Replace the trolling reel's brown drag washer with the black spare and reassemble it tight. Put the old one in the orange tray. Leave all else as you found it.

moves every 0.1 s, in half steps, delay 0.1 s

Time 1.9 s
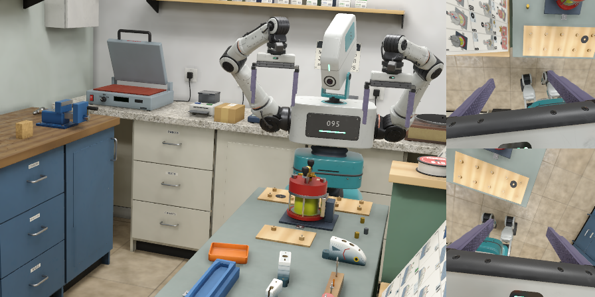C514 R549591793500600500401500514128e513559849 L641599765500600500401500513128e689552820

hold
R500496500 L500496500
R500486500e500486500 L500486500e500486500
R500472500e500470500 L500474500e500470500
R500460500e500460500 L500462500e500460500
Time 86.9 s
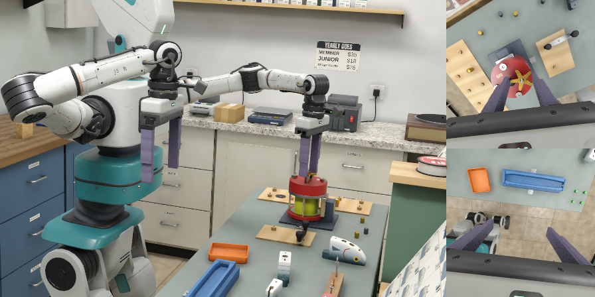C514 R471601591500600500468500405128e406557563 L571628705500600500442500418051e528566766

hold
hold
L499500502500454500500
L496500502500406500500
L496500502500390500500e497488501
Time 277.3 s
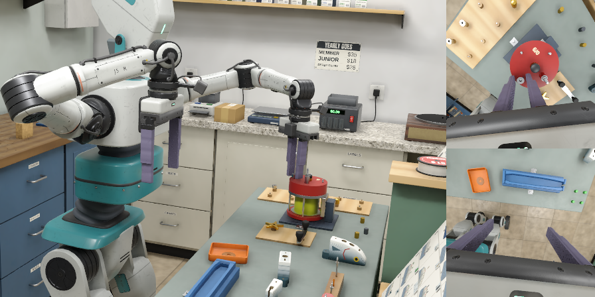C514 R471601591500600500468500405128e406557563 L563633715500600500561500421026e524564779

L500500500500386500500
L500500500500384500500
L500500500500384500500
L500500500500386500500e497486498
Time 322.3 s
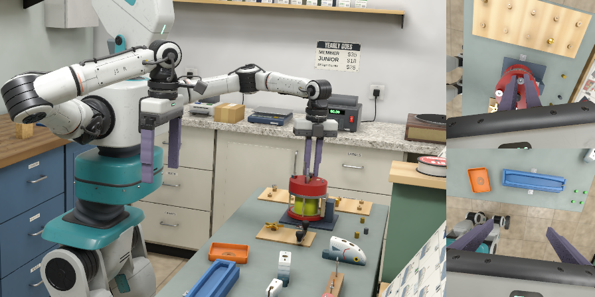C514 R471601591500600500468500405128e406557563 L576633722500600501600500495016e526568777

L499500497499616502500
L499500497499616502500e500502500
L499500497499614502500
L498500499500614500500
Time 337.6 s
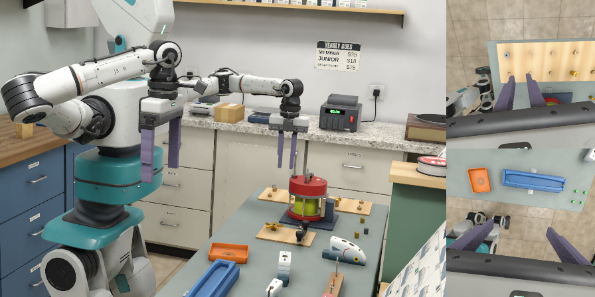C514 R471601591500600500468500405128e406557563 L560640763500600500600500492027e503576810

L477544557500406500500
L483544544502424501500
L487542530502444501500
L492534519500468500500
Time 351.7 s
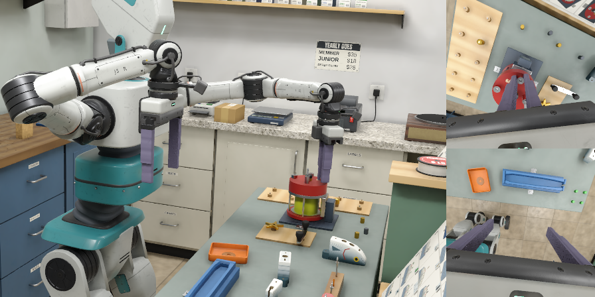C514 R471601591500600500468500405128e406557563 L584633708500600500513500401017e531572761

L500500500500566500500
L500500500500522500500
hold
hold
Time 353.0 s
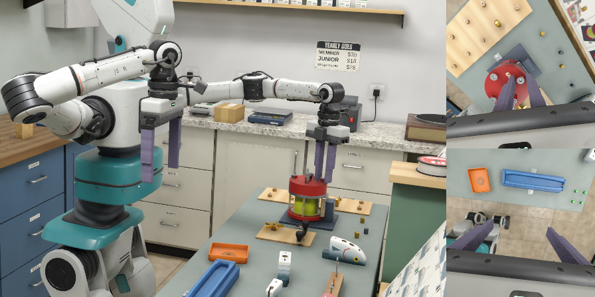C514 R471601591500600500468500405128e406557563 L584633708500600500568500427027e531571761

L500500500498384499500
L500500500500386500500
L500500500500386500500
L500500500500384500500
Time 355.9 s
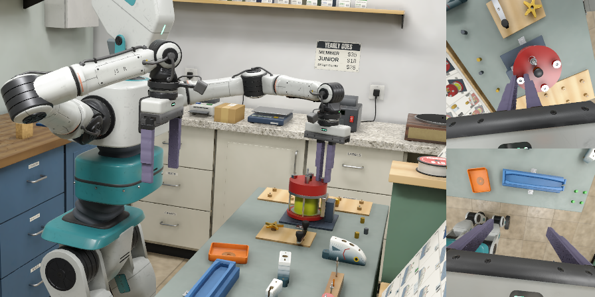C514 R471601591500600500468500405128e406557563 L584633708500600500425500566017e530569761

L500500500500614500500
L500500500500614500500e501498498
L500500500500616500500
L500500500500616500500
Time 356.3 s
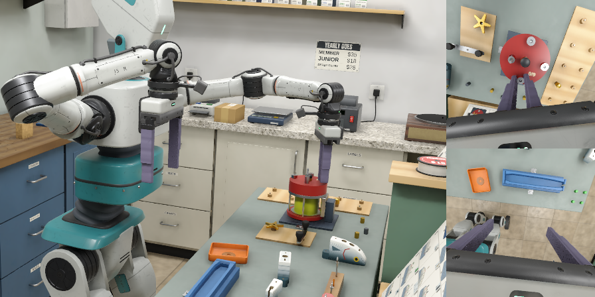C514 R471601591500600500468500405128e406557563 L584633708500600500492500600017e530569761

L500500500500616500500
L500500500500616500500
L501500498500614500500
L501500498500614500500
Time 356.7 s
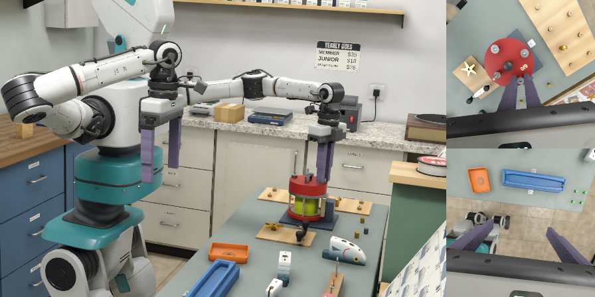C514 R471601591500600500468500405128e406557563 L584633708500600500579500561017e530571761

L501500498500616500500
L500500500500616500500
L500500500500616500500
L500500500500614500500
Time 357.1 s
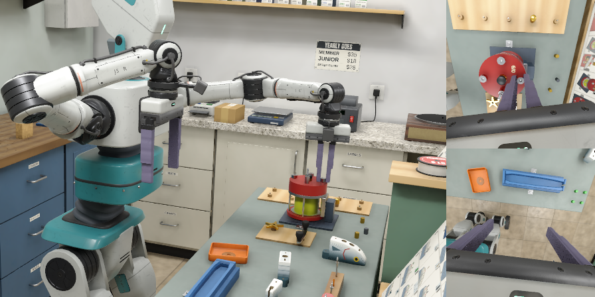C514 R471601591500600500468500405128e406557563 L584633708500600500599500488017e531572761

L501500498500614500500e498496499
L500500500500616500500
L500500500500616500500
L500500500500616500500
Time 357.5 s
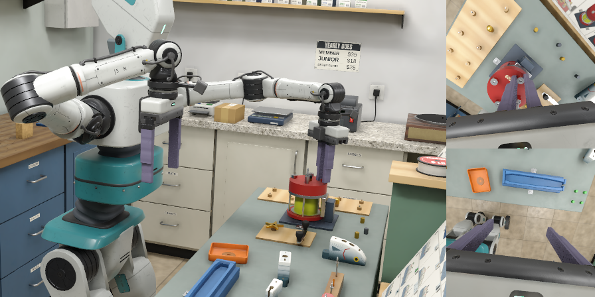C514 R471601591500600500468500405128e406557563 L584633708500600500544500410017e531572760

L500500500500616500500
L500500500500606500510
L500500500500566500500
hold
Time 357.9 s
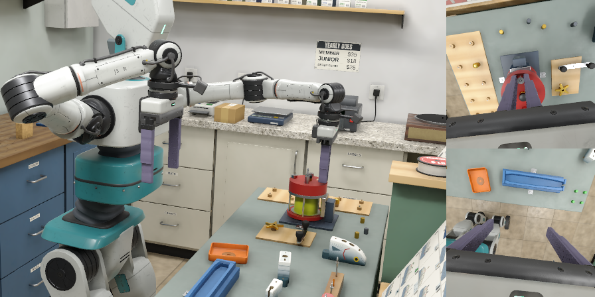C514 R471601591500600500468500405128e406557563 L584634708500600500466500406020e531573761

hold
hold
L500500500500500500500
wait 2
L500500500500450500500
L500500500498402499500
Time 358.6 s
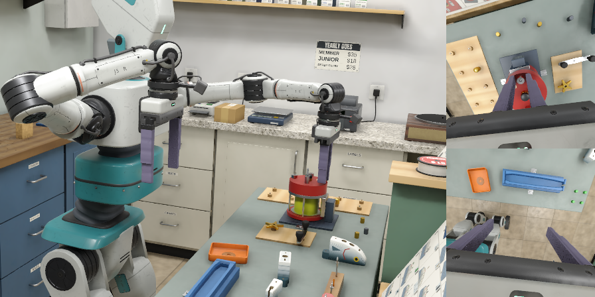C514 R471601591500600500468500405128e406557563 L584634708500600500462500408027e531573761

L500500500498386499500
L500498500500384500500
L500500500500384500500e499488497
L498500499500386500500
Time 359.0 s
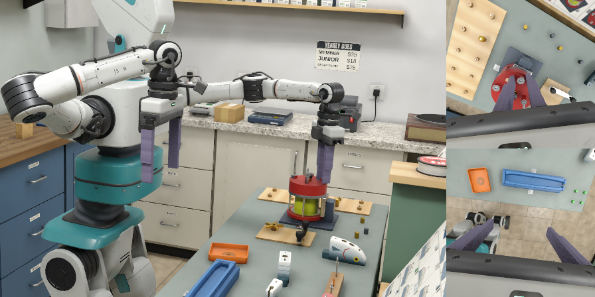C514 R471601591500600500468500405128e406557563 L584633708500600500541500409027e531573761

L500500500500386500500
L500500500500386500500
L500500500500384500500
L500500500498384499500
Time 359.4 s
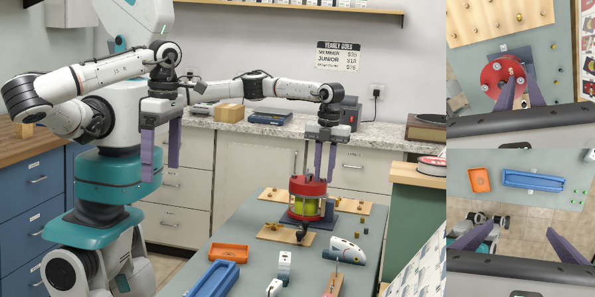C514 R471601591500600500468500405128e406557563 L584633708500600501596500473027e531571761

L500500500498386499500
L500500500500386500500
L500500500500384500500
L500500500500384500500
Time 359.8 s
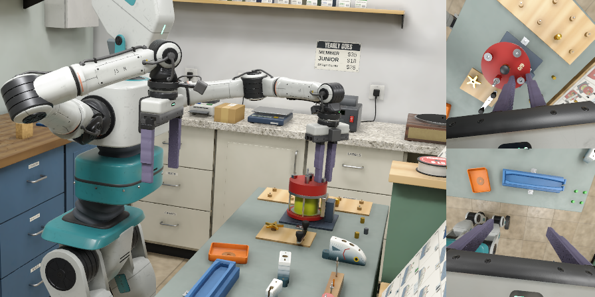C514 R471601591500600500468500405128e406557563 L584634708500600500582500558027e530571761

L500500500500384500500
L500500500500386500500
L500500500500386500500e498488499
L500500500500384500500
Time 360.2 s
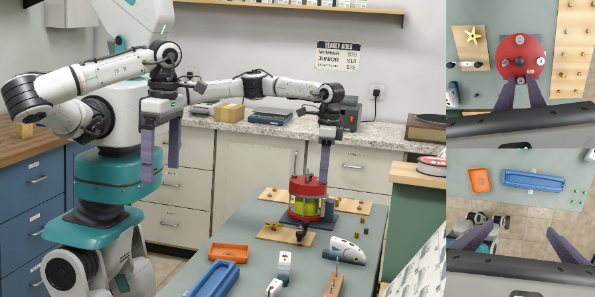C514 R471601591500600500468500405128e406557563 L584634708500600500518500598027e530570761

L500498500500384500500
L500500500500386500500
L500500500500386500500
L500500500500384500500
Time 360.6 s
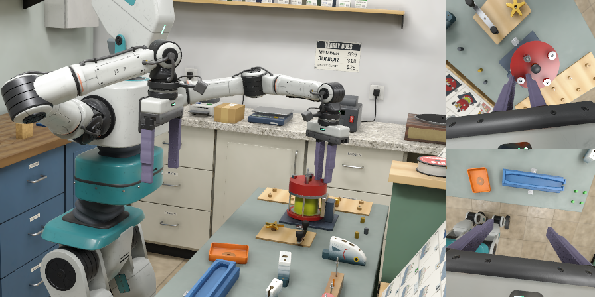C514 R471601591500600500468500405128e406557563 L584633708500600500427500569027e530568761

L500500500500384500500
L500500500500394500481
L500500500500434500500
hold
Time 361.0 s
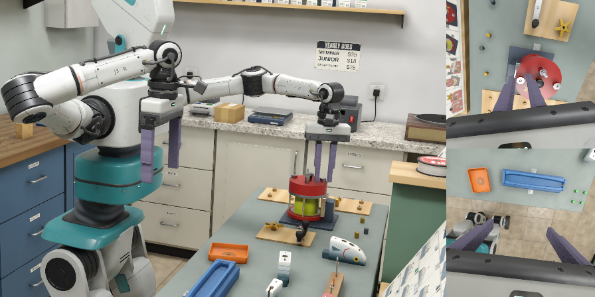C514 R471601591500600500468500405128e406557563 L584633708500600500401500490027e530567761

hold
hold
hold
hold
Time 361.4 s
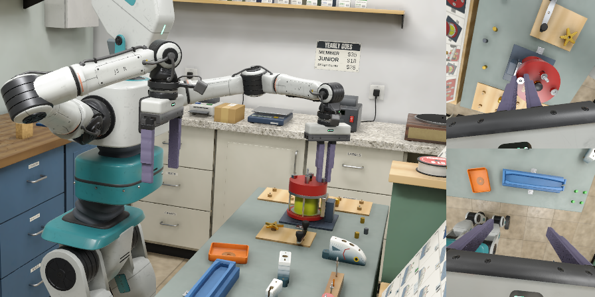C514 R471601591500600500468500405128e406557563 L584633708500600500402500480016e530567761

hold
L500500500502548501500
L500500500502598501500
L500500500500614500500
L500500500500614500500
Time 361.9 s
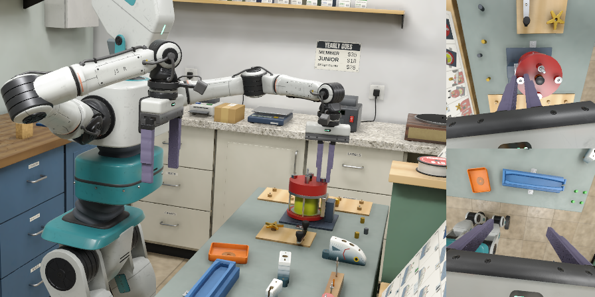C514 R471601591500600500468500405128e406557563 L584633708500600500404500528016e530568760

L500500500500614500500
L500500500500616500500
L500500500500616500500e500496500
L500500500500614500500
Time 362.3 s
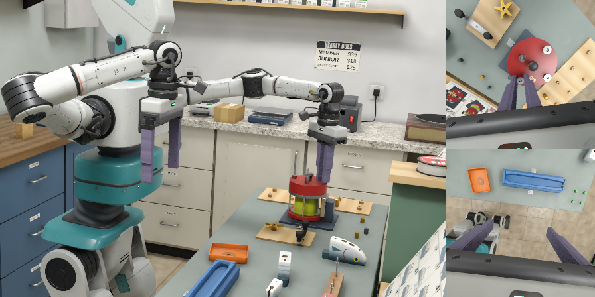C514 R471601591500600500468500405128e406557563 L584633708500600500460500592016e530570761

L500500500500614500500
L500500500500616500500
L500500500502616501500
L501500498502616501500
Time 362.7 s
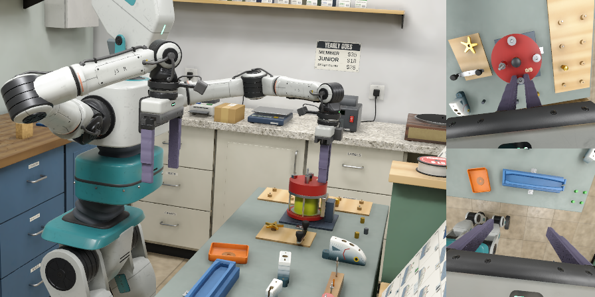C514 R471601591500600500468500405128e406557563 L584633708500600500546500589016e530570761

L501500498500616500500
L501500498500614500500
L501500498500614500500
L501500498500616500500
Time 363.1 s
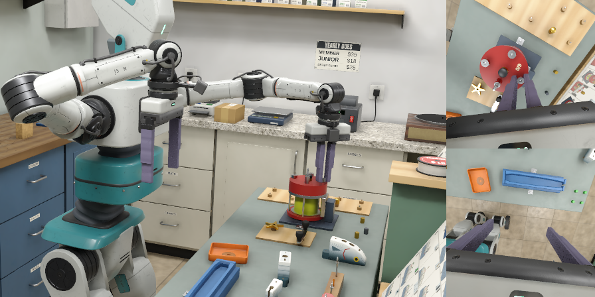C514 R471601591500600500468500405128e406557563 L584634708500600500598500522016e530571761

L500500500500616500500
L500500500500616500500
L498500499500614500500
L498500499500614500500
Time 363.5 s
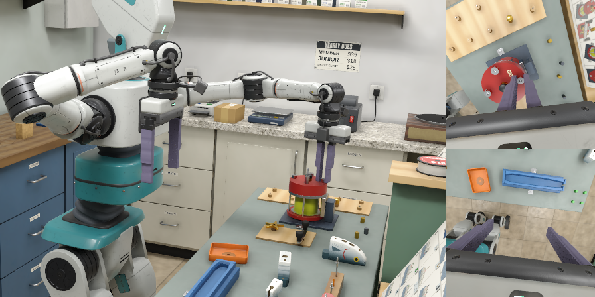C514 R471601591500600500468500405128e406557563 L584634708500600500578500438016e531572761

L498500499500616500500e501496498
L498500499500616500500
L498500499500616500500
L498500499500608500510
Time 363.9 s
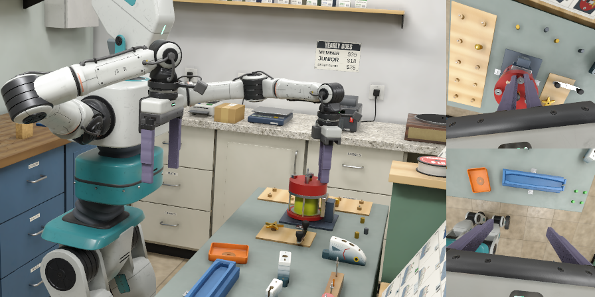C514 R471601591500600500468500405128e406557563 L584634708501600500502500400016e531572761

L498500499500566500500
hold
hold
L502500501500500500500
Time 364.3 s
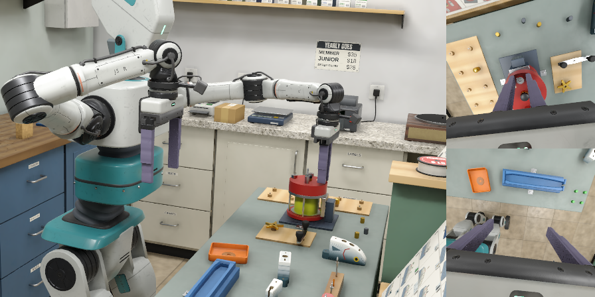C514 R471601591500600500468500405128e406557563 L583634708500600500462500408026e531573761

hold
L500500500
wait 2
L500500500500452500500
L500500500500406500500
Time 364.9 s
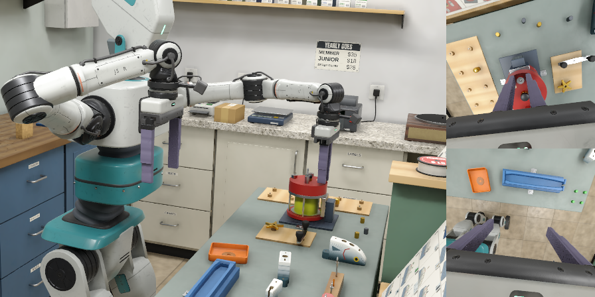C514 R471601591500600500468500405128e406557563 L584634708500600500462500408026e531573761

L500500500500392500500
L500500500500390500500
L500500500500388500500
L500500500499388502500
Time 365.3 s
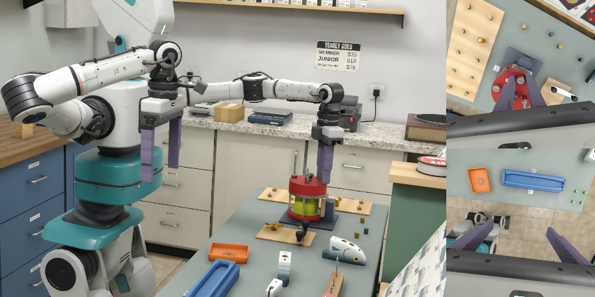C514 R471601591500600500468500405128e406557563 L584634708500600500537500407026e531573761

L500500500500390500500e498488499
L500500500500390500500
L500498500500390500500
L500500500500390500500
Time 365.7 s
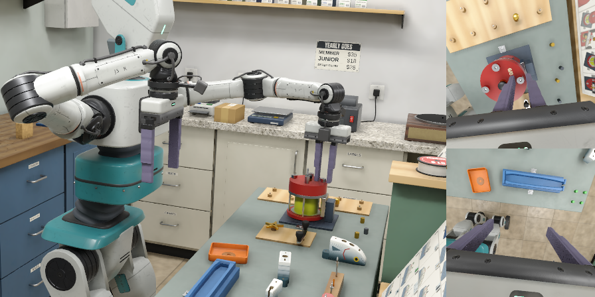C514 R471601591500600500468500405128e406557563 L584634708500600500594500467026e531571761

L500500500500390500500
L500500500500390500500
L500500500500388500500
L500500500501388498500
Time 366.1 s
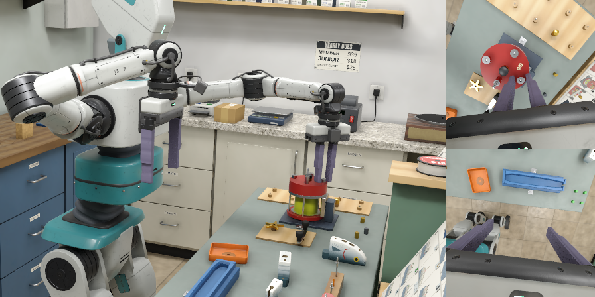C514 R471601591500600500468500405128e406557563 L584634708499600500587500549026e530571760

L500500500501390498500
L500500500500390500500
L500500500500390500500
L500500500500390500500
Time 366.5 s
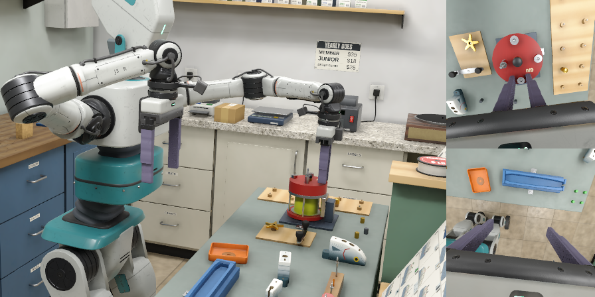C514 R471601591500600500468500405128e406557563 L584634708500600500520500598026e530570760

L500500500500390500500e497488501
L500500500500390500500
L500500500500390500500
L500500500501390498500
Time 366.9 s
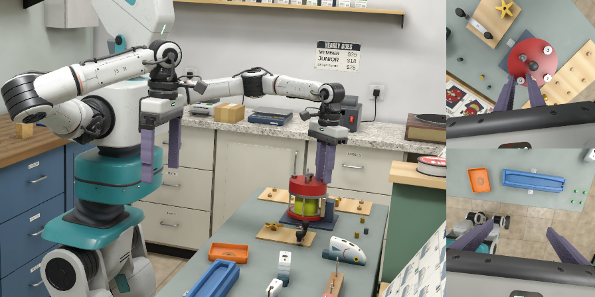C514 R471601591500600500468500405128e406557563 L584634708500600500440500580026e530568760

L500500500500388500500
L500500500500396500482
L502500501500436500500
L500500500
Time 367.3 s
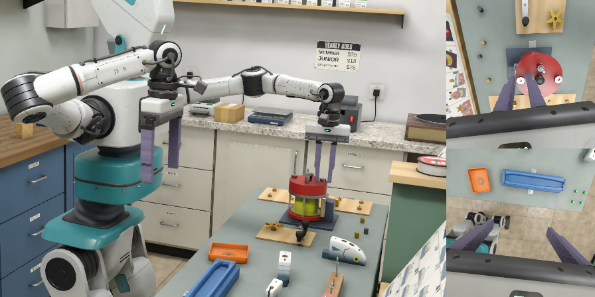C514 R471601591500600500468500405128e406557563 L584634708500600500400500510026e530568760

hold
L499500502500500500500
L500500500
hold
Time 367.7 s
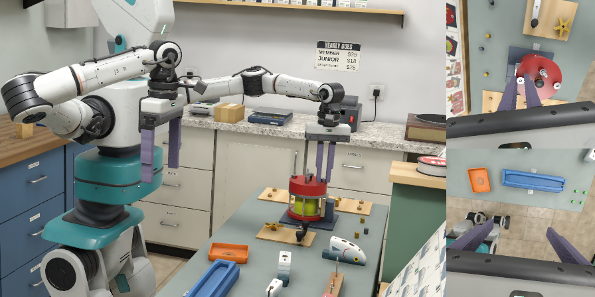C514 R471601591500600500468500405128e406557563 L584634708500600500400500501017e530568761

hold
L500500500500548500500
L500500500500594500500
L500500500500608500500
L500500500500610500500
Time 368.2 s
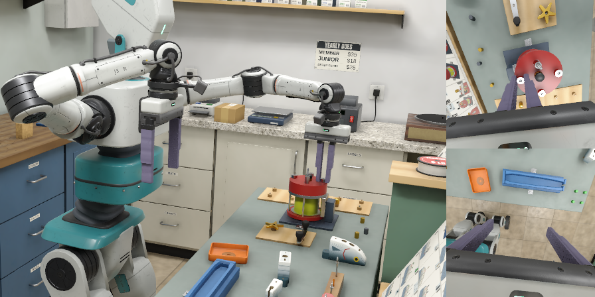C514 R471601591500600500468500405128e406557563 L584634708500600500411500545017e530568761

L500500500500612500500
L500500500500610500500
L500500500500610500500
L500500500500610500500
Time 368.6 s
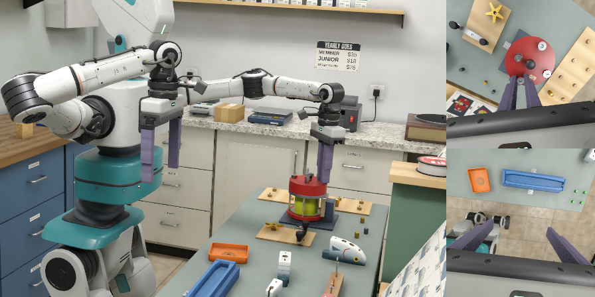C514 R471601591500600500468500405128e406557563 L583634708500600500474500597017e530570761

L500500500500610500500
L500500500500612500500
L501500498500612500500e498496499
L501500498500610500500
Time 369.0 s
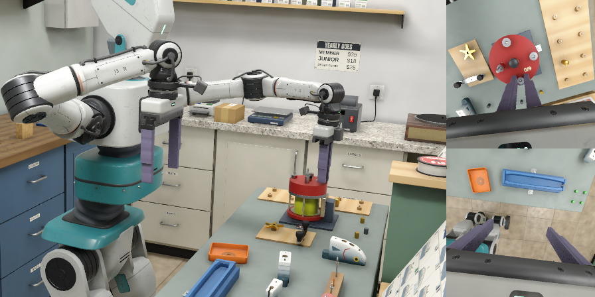C514 R471601591500600500468500405128e406557563 L584634708500600500556500583017e530571761

L501500498500610500500
L501500498500610500500
L501500498500612500500
L501500498500612500500
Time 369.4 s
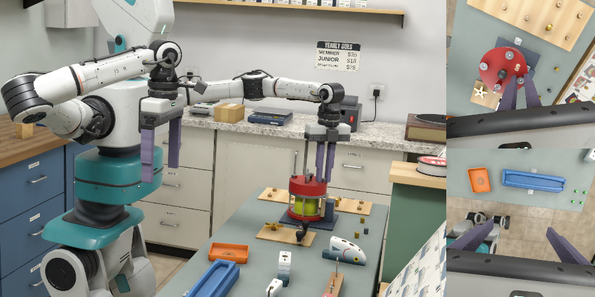C514 R471601591500600500468500405128e406557563 L584634708500600500599500513017e530571761

L501500498500610500500
L498500499500610500500
L498500499500610500500
L498500499500610500500
